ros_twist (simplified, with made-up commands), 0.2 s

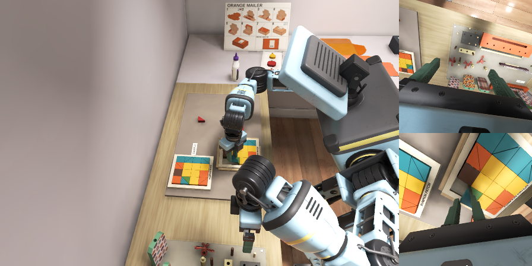R 493 -14 869, 0 1 -100, -71 -70 0, 24. L 451 435 1124, 0 0 -100, 0 100 0, 110. Base. Camera 502 810 1831, 11 -70 -70, -99 -11 -4

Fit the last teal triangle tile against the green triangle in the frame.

right_twist: {linear: {x: -0.009, y: 0.008, z: -0.023}, angular: {x: 0.00, y: 0.00, z: 0.00}}
right_gripper: {position: 0.015}
left_twist: {linear: {x: 0.000, y: 0.000, z: 0.000}, angular: {x: 0.00, y: 0.00, z: 0.00}}
left_gripper: {position: 0.110}
cmd_vel: {linear: {x: 0.000, y: 0.000}, angular: {z: 0.00}}
